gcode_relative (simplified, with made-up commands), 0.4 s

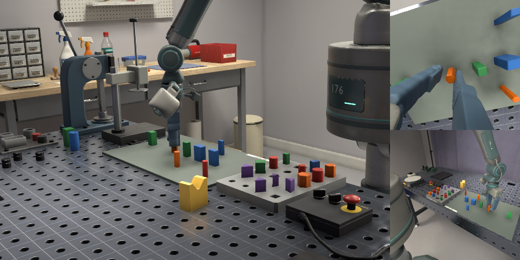R 597 -237 43, 0 0 -100, 31 95 0, 27. Base. Camera 1148 1090 425, -41 -88 -24, -90 43 -4

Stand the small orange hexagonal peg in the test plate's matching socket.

G91 G1 X0.0 Y0.0 Z0.0 A0.0 B0.0 C0.0 S0.4
